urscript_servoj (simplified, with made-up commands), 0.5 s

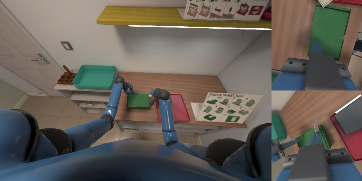R joints -9 -1 116 4 -80 30, 537 -124 1045, 56 17 -81, -23 -91 -35, 0. L joints -7 19 83 26 -93 -79, 565 54 986, 8 -45 -89, -100 -2 -7, 0. Torso joints 821. Base. Camera 101 4 1735, 55 3 -83, 5 -100 0
right: servoj([-0.1610, -0.0103, 2.0274, 0.0762, -1.3916, 0.5175])
right: rq_move(254)
left: servoj([-0.1284, 0.3323, 1.4490, 0.4573, -1.6245, -1.3752])
left: rq_move(255)
set_torso([0.821])
set_base([0.000, 0.000, 0.0000])

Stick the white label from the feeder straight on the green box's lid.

right: servoj([-0.2929, -0.0891, 2.0385, -0.0502, -1.2076, 1.0113])
right: rq_move(245)
left: rq_move(254)
